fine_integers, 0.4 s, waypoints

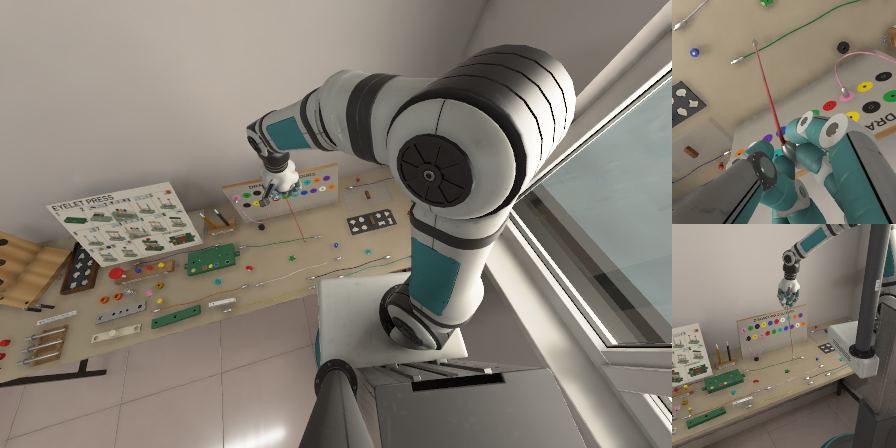R 449 310 372, 15 7 -99, 95 27 16, 26, tips 0 28 100, 15 -5 147, 10 14 147, -10 14 147, -15 -5 147. Base. Camera 7 183 945, 48 -4 -88, -8 -100 0
44900,31019,37187,18421,24387,2272,2627,0,2805,10025,1534,-486,14690,1046,1418,14682,-1047,1432,14675,-1511,-528,14702,0,0,0

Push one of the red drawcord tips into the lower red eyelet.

44887,31058,35099,18416,24386,2280,1082,0,2789,10079,1558,-485,14701,-239,1259,14186,227,1328,14203,-1501,-516,14703,13,3,-2
